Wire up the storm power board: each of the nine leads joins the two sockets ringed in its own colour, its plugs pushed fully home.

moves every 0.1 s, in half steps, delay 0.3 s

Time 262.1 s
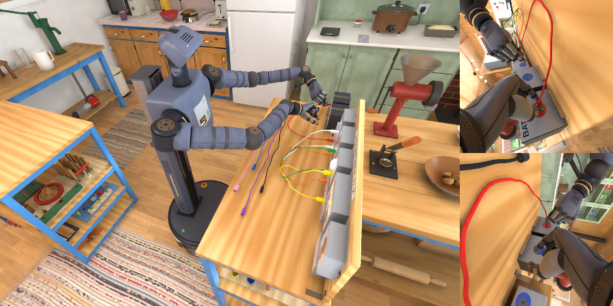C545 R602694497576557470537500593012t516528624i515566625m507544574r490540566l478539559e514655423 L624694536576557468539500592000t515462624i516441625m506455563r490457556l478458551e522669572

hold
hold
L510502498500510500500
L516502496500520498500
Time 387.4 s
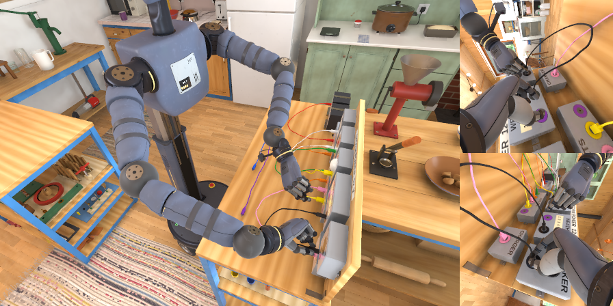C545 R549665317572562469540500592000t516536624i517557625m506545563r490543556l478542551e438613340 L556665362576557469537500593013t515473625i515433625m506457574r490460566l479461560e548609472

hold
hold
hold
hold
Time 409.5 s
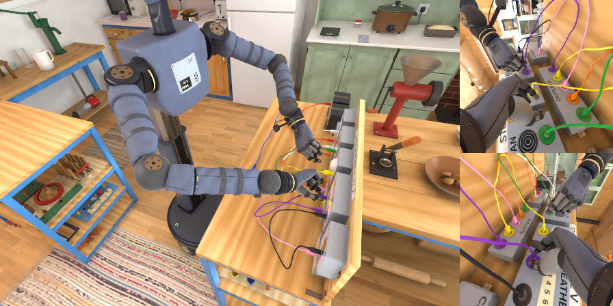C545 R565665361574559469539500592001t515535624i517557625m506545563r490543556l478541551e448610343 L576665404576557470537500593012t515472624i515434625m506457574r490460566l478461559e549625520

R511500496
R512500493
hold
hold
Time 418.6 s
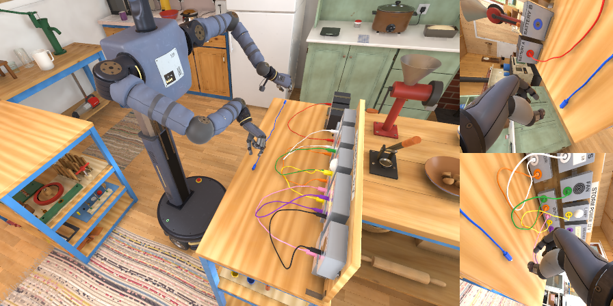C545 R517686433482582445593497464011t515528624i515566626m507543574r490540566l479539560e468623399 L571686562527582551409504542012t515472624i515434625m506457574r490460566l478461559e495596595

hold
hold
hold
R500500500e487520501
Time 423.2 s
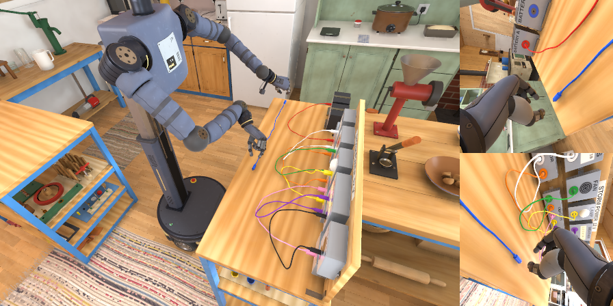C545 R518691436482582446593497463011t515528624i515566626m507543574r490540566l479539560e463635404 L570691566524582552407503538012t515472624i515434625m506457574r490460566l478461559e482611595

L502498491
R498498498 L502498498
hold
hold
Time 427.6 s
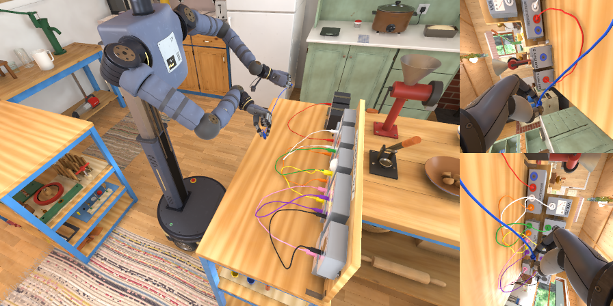C545 R529666446508557418600497508002t514534624i516557626m507545563r490543556l478542551e473627409 L571666545566557549439502579002t515464624i516441626m506455563r490457556l478458551e482605599

R522430524500470500500 L498430466500534500500t501492497i501509497
R519436522500472502500 L499432467500532500500t501493498i501508498
R519444518500476500500 L500442471500528500500t501491497i501508497
R516456515500480500500 L499452478500524500500t501492498i501507498
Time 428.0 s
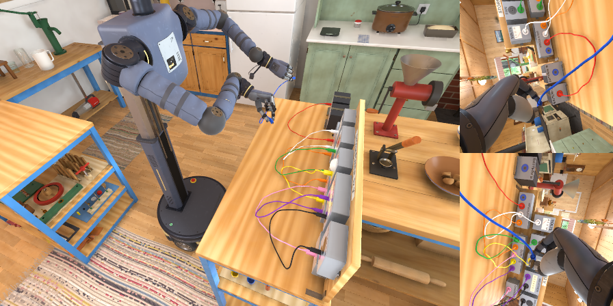C545 R535650452527557422595498531002t514534624i516557626m507545564r490543556l478542551e479617405 L571651537577557530462502593001t515464624i516442626m506455563r490457556l478458551e480595604

R508474508500488500500e508478492 L499472488500514500500m500500501
L501490496500506500500
R500500500
hold
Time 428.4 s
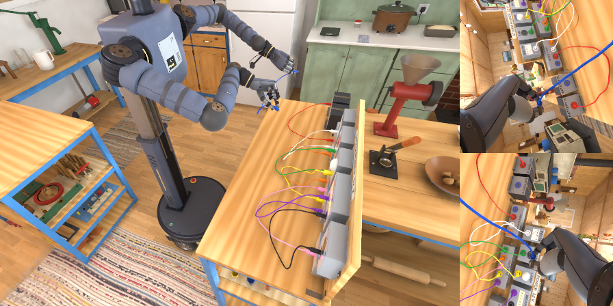C545 R539639456539557428588498547002t514534624i516557626m507545564r490543556l478542551e481611401 L571639531581556515481502598002t515465624i516441626m506455563r490457556l478458551e480587606

hold
hold
B503500502
B514500508
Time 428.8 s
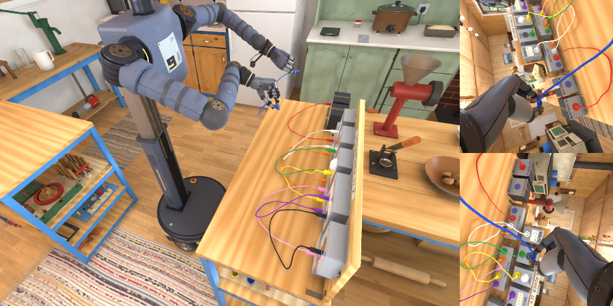C545 R539639456540557428588498547002t514534624i516557626m507545564r490543556l478542551e482609401 L571639531581557514482501598002t515464624i516441626m506455564r490457556l478458551e480586606

B529500516
B542501523
L514508499 B548501527
R512506500 B546501525
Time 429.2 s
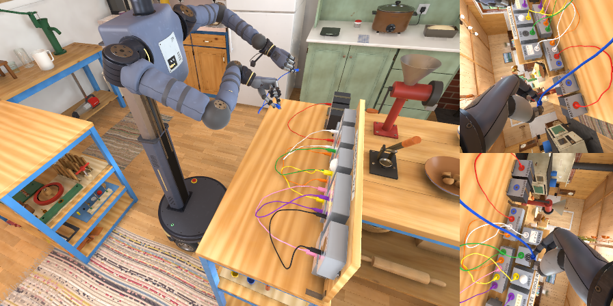C545 R542638457541556429587498549002t514534624i516557626m507545564r490543556l478542551e485609401 L572638532581556515481502598002t515464624i516441626m506455564r490457556l478458551e481587606

B536501519
R488494502 B520500511
hold
L480490498
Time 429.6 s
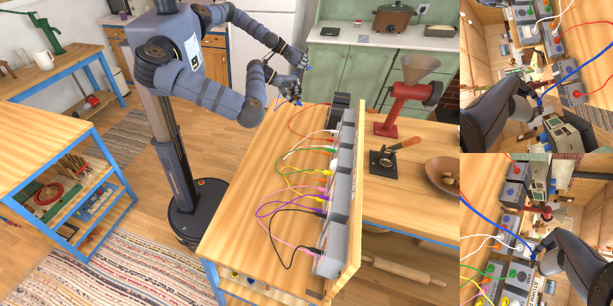C545 R566640462546557432584499555002t514534624i516557626m507545564r490543556l478542551e509609402 L590640539579557521473501596002t515464624i516441626m506455564r490457556l478458551e490586606

hold
hold
hold
hold
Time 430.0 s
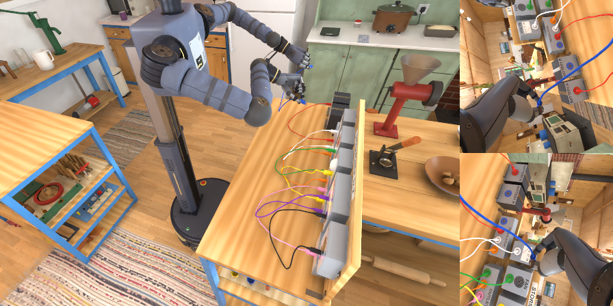C545 R566638464547557432583498556002t514534624i516557626m507545564r490543556l478542551e516609403 L590639541580556522472502596002t515464624i516441626m506455564r490457556l478458551e492586606

hold
hold
hold
R498502500 L498502498
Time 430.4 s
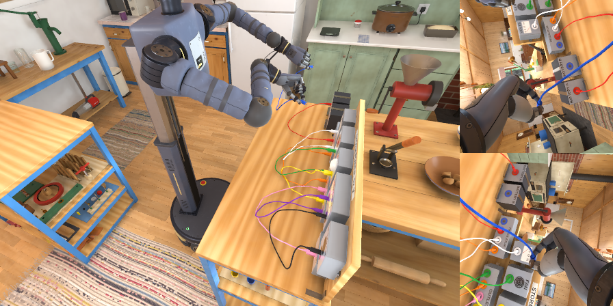C545 R568639463547557432583498556002t514534624i516557626m507545564r490543556l478542551e516609403 L592640541579557522472501596002t515464624i516441626m506455564r490457556l478458551e493587606

R504516500e500514500 L504516500e500514500
R504532500e500530500 L504532500e500530500
R500544500e500542500 L500544500e500540500
R498550500e498548500 L498550500e500546500
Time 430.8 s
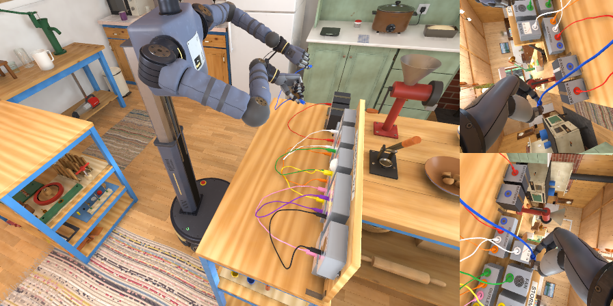C545 R567639463547557432583498556002t514534624i516557626m507545564r490543556l478542551e516609403 L591639541580556522472501596002t515464624i516441626m506455564r490457556l478458551e493587606

R498548498e498546500 L498548500e500548500
R500544498e500544500 L498544500e500544500
R500542500e500542500 L500542500e500542500
R500542500e500542500 L500540500e500542500
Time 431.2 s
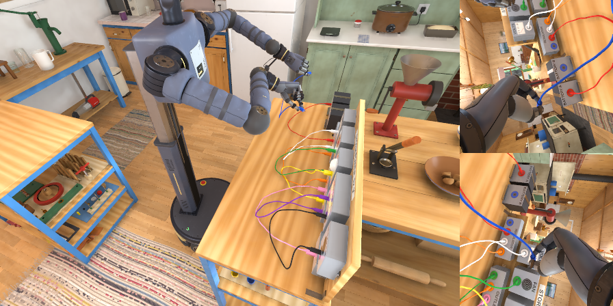C545 R567649463547557432583498556002t514534624i516557626m507545564r490543556l478542551e515618403 L591650541579557522472502596002t515464624i516441626m506455564r490457556l478458551e493595606

R500540500e500542500 L500540500e500542500
R500538500e500542500 L500540500e500542500
R498530500e502536500 L500532500e500536500
R498516500e504522500 L500516498e498522502
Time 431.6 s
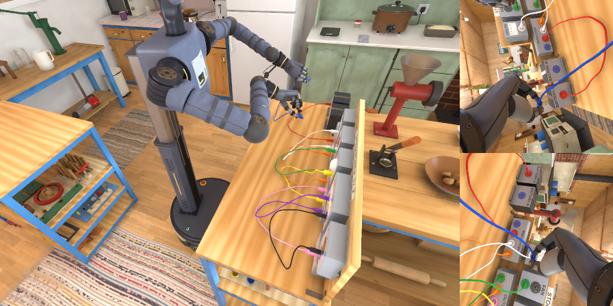C545 R567659463547557432583498556002t514534624i516557626m507545564r490543556l478542551e515627403 L591659541579557522472501596002t515464624i516441626m506455564r490457556l478458551e493604606

R500504500
hold
hold
hold
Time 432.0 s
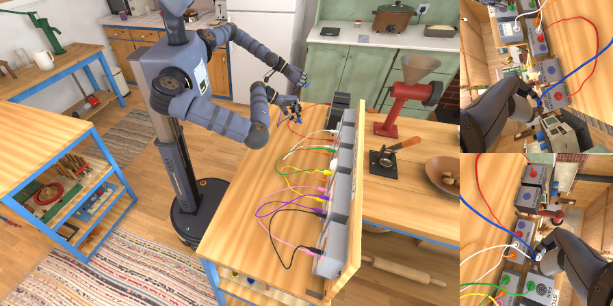C545 R567664463547557432583498556002t514534624i516557626m507545564r490543556l478542551e516634403 L591664541579557522472501596002t515464624i516441626m506455564r490457556l478458551e493612606

hold
L500500500
Le496514499
Le492522499
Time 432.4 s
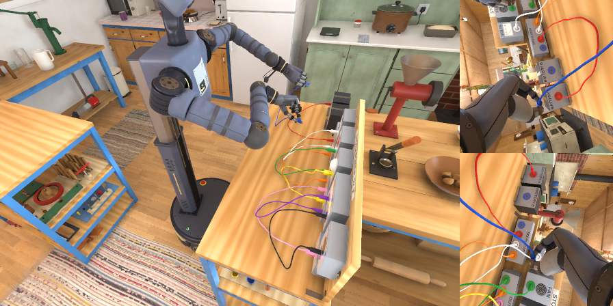C545 R567664464547557432583498556002t514534624i516557626m507545564r490543556l478542551e516634403 L591664541579557522472501596002t515464624i516441626m506455564r490457556l478458551e493612606

Le490524499
Le492520499
Le492526497
Le490528497
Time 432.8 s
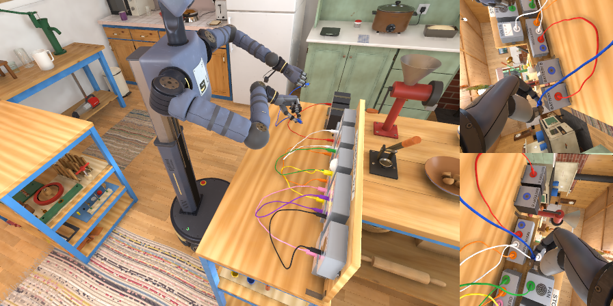C545 R567664464547557432583498556002t514534624i516557626m507545564r490543556l478542551e516634403 L591664541579557522472501596002t515464624i516441626m506455564r490457556l478458551e492614606

Le489530495
Le489532495
Le489536493
Le487540492
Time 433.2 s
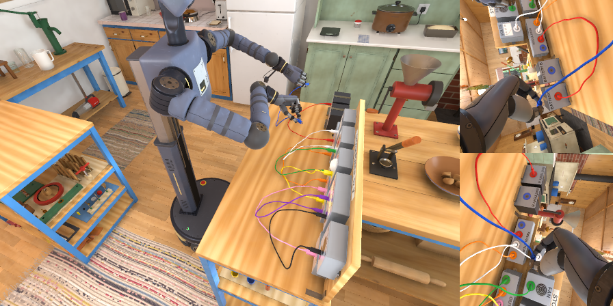C545 R567664463547557432583498556002t514534624i516557626m507545564r490543556l478542551e516634403 L591664541579557522472501596002t515464624i516441626m506455564r490457556l478458551e490619606

Le486542488
Le486546486
Le486552482
L500500498e485560476
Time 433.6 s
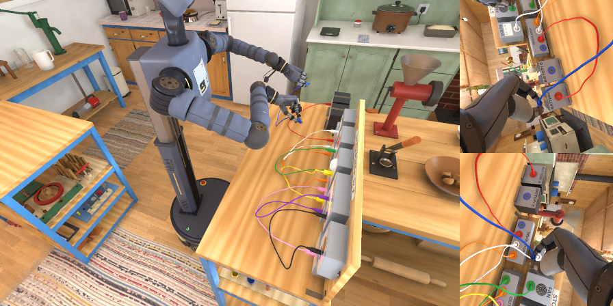C545 R567664463547557432583498556002t514534624i516557626m507545564r490543556l478542551e516635403 L591664541579557522472501596001t515464624i516441626m506455564r490457556l478458551e487627605

Le484564470
R504498503500494500500 L499500492500506500500e491542477
R512498517500480500500 L500498480502520500500e508494501
R519496526500470500500 L502496469502532500500e524458517
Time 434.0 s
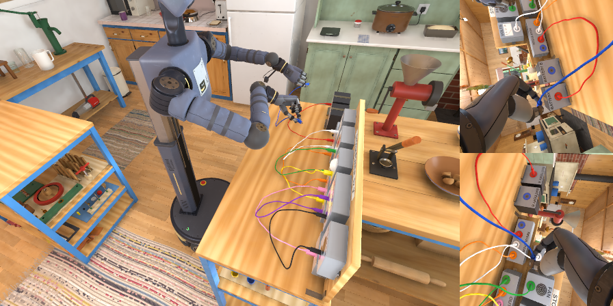C545 R567664464547557432583498556002t514534624i516557626m507545564r490543556l478542551e516635403 L591664541579557522472502596001t515464624i516441626m506455564r490457556l478458551e484638601

R524496527500468502500 L504494467500534500500i501509497
R526498527500466502500t502511497i501490497 L504496469500534500500
R526502527500466502500t503513496i502488496m500500499 L504500467500534502500
R526508527500466500500t503514496i502486495 L506504465500534502500i501508498
